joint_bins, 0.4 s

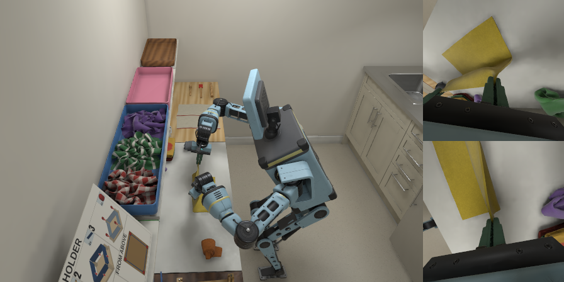R joints 125 35 -86 110 86 -86 -11, 510 -106 127, 17 11 -98, 98 -8 16, 3. L joints 108 47 -68 112 87 -77 -162, 524 142 124, 18 -42 -89, 71 68 -18, 3. Torso joints 320. Base. Camera 518 1239 1348, -5 -78 -62, -100 5 2

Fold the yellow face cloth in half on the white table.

123 133 126 148 121 130 143 10 120 138 127 150 118 135 131 10 128 128 128 128
